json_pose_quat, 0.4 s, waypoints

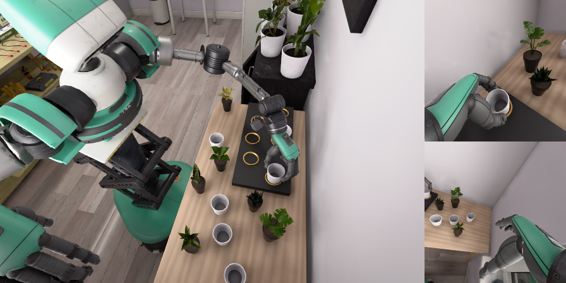R 372 -380 363, 2 14 -99, 99 -15 0, 96, tips 15 -12 123, 21 106 124, 4 106 125, -13 107 122, -28 104 102. L 653 52 70, -11 -32 -94, -94 34 -1, 53, tips 16 -12 125, 24 -81 125, 6 -80 125, -10 -42 56, -22 -42 51. Camera 645 -356 723, -30 54 -79, 91 40 -7
{"right": {"position": [0.372, -0.380, 0.363], "rotation": [0.047, -0.756, -0.651, -0.054], "gripper": 0.096, "thumb": [0.015, -0.012, 0.123], "index": [0.021, 0.106, 0.124], "middle": [0.004, 0.106, 0.125], "ring": [-0.013, 0.107, 0.122], "little": [-0.028, 0.104, 0.102]}, "left": {"position": [0.653, 0.052, 0.070], "rotation": [0.141, 0.564, -0.807, 0.102], "gripper": 0.053, "thumb": [0.016, -0.012, 0.125], "index": [0.024, -0.081, 0.125], "middle": [0.006, -0.080, 0.125], "ring": [-0.010, -0.042, 0.056], "little": [-0.022, -0.042, 0.051]}}

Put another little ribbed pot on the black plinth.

{"left": {"position": [0.653, 0.052, 0.077], "gripper": 0.068, "thumb": [0.016, -0.005, 0.125], "index": [0.024, -0.089, 0.125], "middle": [0.006, -0.088, 0.125], "ring": [-0.010, -0.040, 0.064], "little": [-0.021, -0.040, 0.057]}}
